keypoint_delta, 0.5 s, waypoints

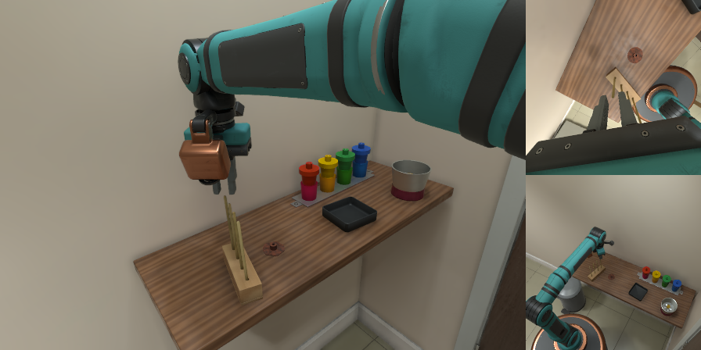R -90 273 538, 0 100 0, 99 0 -13, 19. Base. Camera 458, -2 42 91, 100 6 0

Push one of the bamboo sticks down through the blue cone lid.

R503531499500500500500500499 B500500500
